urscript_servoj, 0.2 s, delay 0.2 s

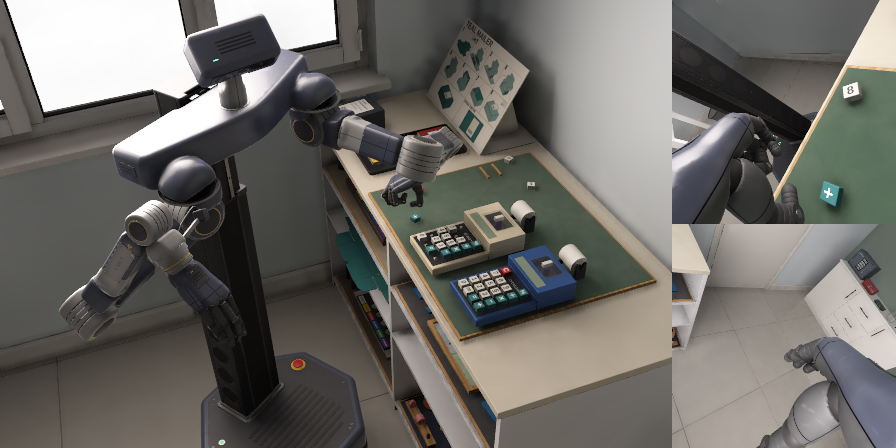R joints 104 69 -36 129 94 -109 15, 277 -364 320, 1 0 -100, 100 1 1, 96, tips 15 -12 123, 21 106 124, 4 106 125, -13 107 122, -28 104 102. L joints 2 88 117 99 -116 -82 112, 204 399 68, 6 -10 -99, 89 46 1, 19, tips 17 -23 107, 17 -71 108, 6 -43 74, -10 -41 64, -22 -40 58. Torso joints 591. Base. Camera 1175 -1051 1406, -50 60 -62, 80 60 -7
servoj([1.8096, 1.1975, -0.6348, 2.2590, 1.6409, -1.8964, 0.2590]) # right
rq_move(0) # right
set_thumb([0.015, -0.012, 0.123]) # right
set_index([0.021, 0.106, 0.124]) # right
set_middle([0.004, 0.106, 0.125]) # right
set_ring([-0.013, 0.107, 0.122]) # right
set_little([-0.028, 0.104, 0.102]) # right
servoj([0.0348, 1.5290, 2.0462, 1.7364, -2.0329, -1.4255, 1.9553]) # left
rq_move(203) # left
set_thumb([0.017, -0.023, 0.107]) # left
set_index([0.017, -0.071, 0.108]) # left
set_middle([0.006, -0.043, 0.074]) # left
set_ring([-0.010, -0.041, 0.064]) # left
set_little([-0.022, -0.040, 0.058]) # left
set_torso([0.591])
set_base([0.000, 0.000, 0.0000])

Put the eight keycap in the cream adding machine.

servoj([1.8082, 1.1998, -0.6340, 2.2578, 1.6419, -1.8967, 0.2608]) # right
servoj([0.0889, 1.4147, 2.0514, 1.8616, -1.9690, -1.0552, 1.5108]) # left
set_ring([-0.010, -0.040, 0.066]) # left
set_little([-0.021, -0.040, 0.060]) # left
